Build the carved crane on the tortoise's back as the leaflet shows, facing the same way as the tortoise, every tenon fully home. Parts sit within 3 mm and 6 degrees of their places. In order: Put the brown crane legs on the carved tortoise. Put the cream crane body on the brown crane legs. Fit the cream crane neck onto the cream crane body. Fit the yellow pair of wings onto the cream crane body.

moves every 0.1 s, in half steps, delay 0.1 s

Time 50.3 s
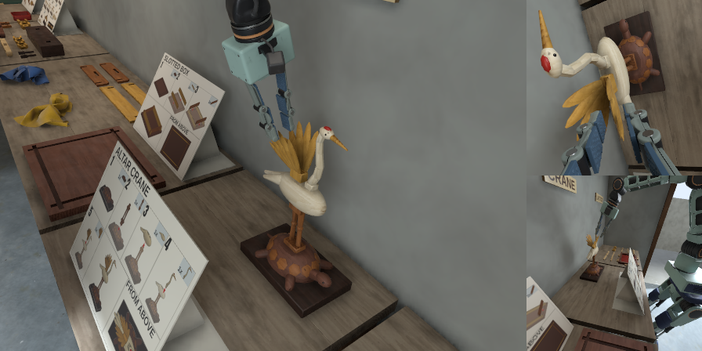C533 R518578415529594519423535447026e416498372

R488458493497500500540
R493476496500500500540
R497490497500500500536
hold
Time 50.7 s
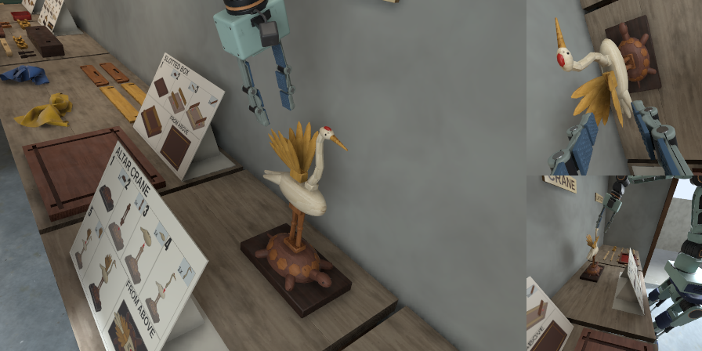C533 R515568414530594518423535447053e412495369

hold
hold
hold
hold
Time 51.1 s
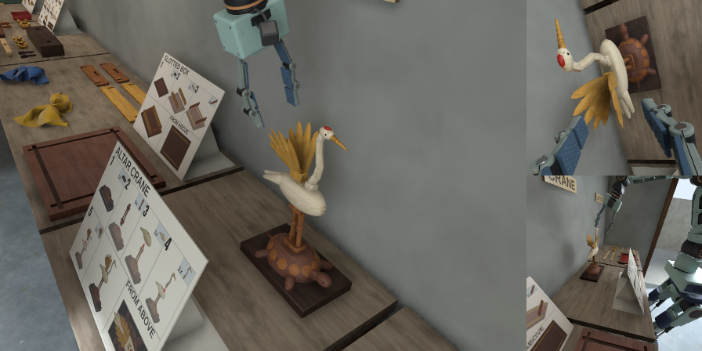C533 R515568414529594518423535447069e412495369

hold
hold
hold
hold
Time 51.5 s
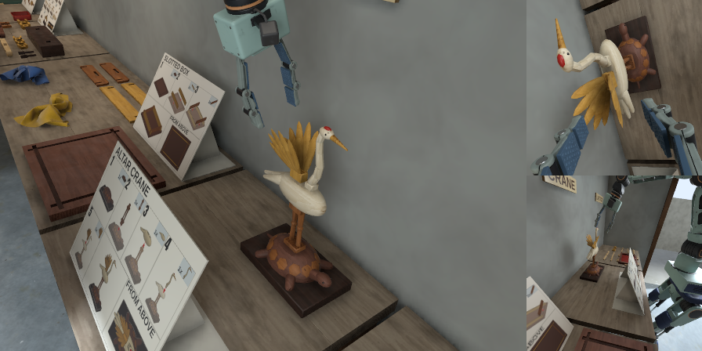C533 R515568414529594518423535447069e412495369

hold
hold
hold
hold
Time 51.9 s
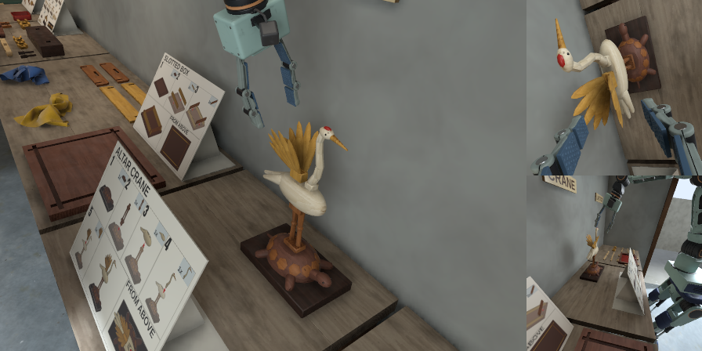C533 R515568414529594518423535447069e412495369

done
